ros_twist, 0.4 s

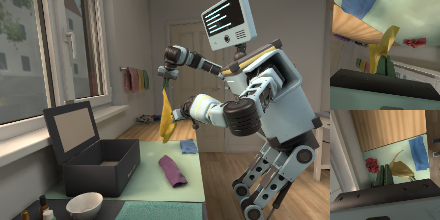R 541 -20 356, 32 -27 -91, -95 -1 -33, 2. L 483 95 181, 55 -69 -47, 78 63 -1, 3. Base. Camera 396 1146 389, 12 -98 -14, -99 -12 -5

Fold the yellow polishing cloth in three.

right_twist: {linear: {x: 0.000, y: 0.000, z: 0.000}, angular: {x: 0.00, y: 0.00, z: 0.00}}
right_gripper: {position: 0.000}
left_twist: {linear: {x: 0.000, y: 0.000, z: 0.000}, angular: {x: 0.00, y: 0.00, z: 0.00}}
left_gripper: {position: 0.003}
cmd_vel: {linear: {x: 0.000, y: 0.000}, angular: {z: 0.000}}
